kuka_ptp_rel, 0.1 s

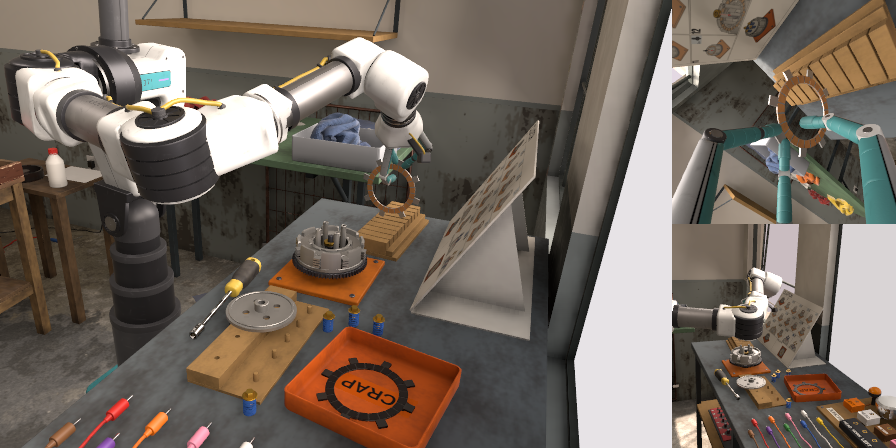R joints 91 23 -74 100 111 -61 -130, 541 204 169, -17 73 -66, -93 -34 -13, 22, tips 0 -10 200, 25 15 199, -12 7 201. Torso joints 290. Base. Camera 848 -803 482, -37 84 -40, 91 42 4

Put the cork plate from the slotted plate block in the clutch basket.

PTP_REL {A1 0.87, A2 0.71, A3 -0.90, A4 2.60, A5 -2.87, A6 0.68, A7 1.38}
GRIP(7.4)
